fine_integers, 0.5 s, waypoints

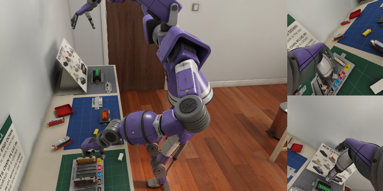R 480 -369 428, 0 0 -100, 100 0 0, 96, tips 15 -12 123, 21 106 124, 4 106 125, -13 107 122. L 434 333 55, 2 -2 -100, -90 44 -3, 16, tips 17 -25 106, 17 -69 108, 6 -44 74, -10 -40 66. Base. Camera 360 1001 773, -16 -84 -52, -98 17 4
47959,-36883,42831,22208,22216,34,9600,1493,-1203,12306,2112,10564,12424,394,10633,12532,-1256,10668,12163,43377,33305,5498,-16510,26619,-469,1623,1663,-2509,10641,1694,-6907,10793,621,-4356,7436,-982,-4001,6600,0,0,0

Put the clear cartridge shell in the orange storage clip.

47975,-36848,42817,22202,22218,4,9600,1492,-1200,12307,2112,10562,12425,393,10631,12533,-1256,10666,12164,44800,42749,5511,-24610,18979,-463,1630,1659,-2509,10640,1730,-6813,10800,622,-4377,7366,-984,-3997,6539,43,-36,2
